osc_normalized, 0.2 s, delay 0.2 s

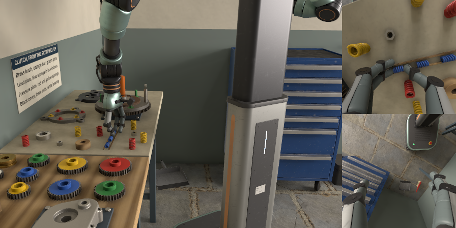R 301 -338 228, 0 0 -100, 0 100 0, 126, tips 0 -75 146, 12 74 147, -12 74 147. L 125 447 19, 1 -3 -100, -67 74 -3, 19, tips 0 18 145, 12 -17 146, -12 -19 146. Base. Camera -925 785 455, 83 -45 -32, -47 -88 1

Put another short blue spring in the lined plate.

[0.000, 0.000, 0.000, 0.000, 0.000, 0.000, -1.00, 0.000, 0.000, 0.000, 0.000, 0.000, 0.000, 0.000, 0.000, 0.000, 0.000, 0.000, 0.000, 0.000, 0.000, 0.000, 0.74, 0.000, -0.029, -0.007, 0.000, 0.000, 0.000, 0.000, 0.020, -0.002, 0.000, 0.000, 0.000]
